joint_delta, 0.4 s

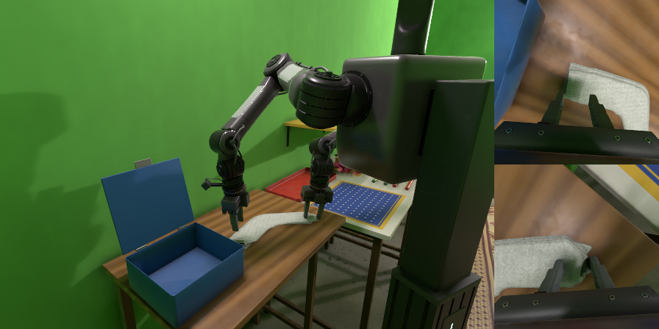R joints 73 18 -110 101 -63 -27 12, 365 -18 836, 11 5 -99, -38 -92 -9, 44. L joints 105 -17 135 124 57 -13 39, 333 316 904, 10 -14 -99, 73 -66 17, 40. Torso joints 814. Base. Camera -413 636 1372, 86 -41 -31, -43 -90 -1

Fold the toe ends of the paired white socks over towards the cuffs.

R496487503485508499497483 L500500500500500500500500
